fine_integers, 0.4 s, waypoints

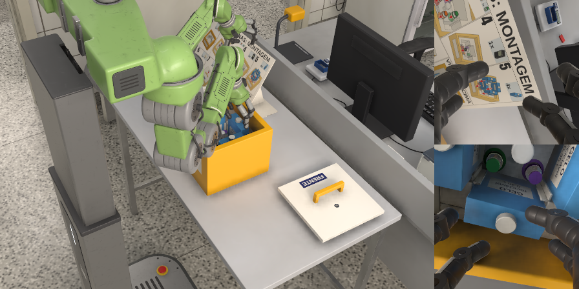R 474 119 190, 18 1 -98, -25 97 -4, 60, tips 18 -52 147, 18 25 146, -18 50 146, -18 -25 146. L 628 330 325, 59 14 -80, 78 -36 51, 62, tips 19 53 146, 18 -24 147, -18 -52 146, -18 24 146. Base. Camera -311 -1036 1355, 38 62 -68, 86 -51 1
47377,11868,18953,-3866,29393,-264,6040,1811,-5156,14673,1842,2484,14630,-1842,4983,14637,-1842,-2461,14623,62793,33003,32485,22498,16166,8646,6161,1873,5330,14628,1842,-2432,14656,-1842,-5219,14644,-1842,2444,14636,0,0,0

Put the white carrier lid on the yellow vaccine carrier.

48469,9424,23581,-3550,28639,753,4066,1814,-2932,14622,1842,2578,14630,-1842,3036,14638,-1842,-2494,14609,62777,32999,32499,22492,16165,8649,6188,1873,5343,14630,1842,-2459,14588,-1842,-5258,14643,-1842,2483,14579,-3,1,-3
